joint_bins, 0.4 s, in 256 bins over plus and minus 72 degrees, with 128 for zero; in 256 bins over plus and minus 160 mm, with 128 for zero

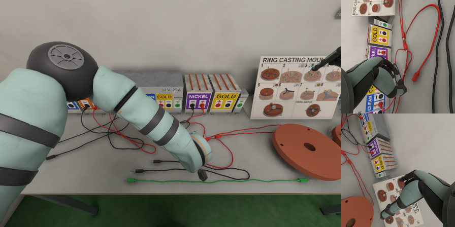R joints 112 110 -74 111 122 -86 28, 470 -412 342, 11 -27 -96, 93 36 0, 61, tips 13 -11 103, 13 89 104, 5 37 63. L joints 121 18 -110 109 76 -83 111, 454 -55 58, 28 38 -88, -80 59 1, 8, tips 15 -25 91, 15 -55 92, 5 -36 62. Torso joints 188. Base. Head 0 34. Camera 182 -4 508, 70 0 -72, 0 -100 0

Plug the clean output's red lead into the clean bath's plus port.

128 128 128 128 128 128 128 191 128 128 128 128 128 128 128 128 128 128 125 127 127 129 126 130 28 128 128 128 128 128 128 128 128 128 128 128 128 128 128 128
